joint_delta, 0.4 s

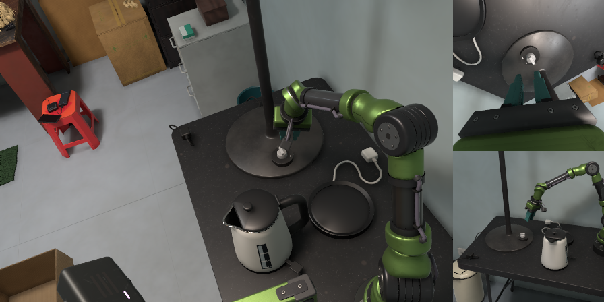R joints 25 23 36 99 -34 51 31, 488 32 172, 34 2 -94, 39 91 16, 24. Camera -231 280 1012, 66 -6 -75, -30 -94 -19

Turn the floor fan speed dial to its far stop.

R469605499453421495365500
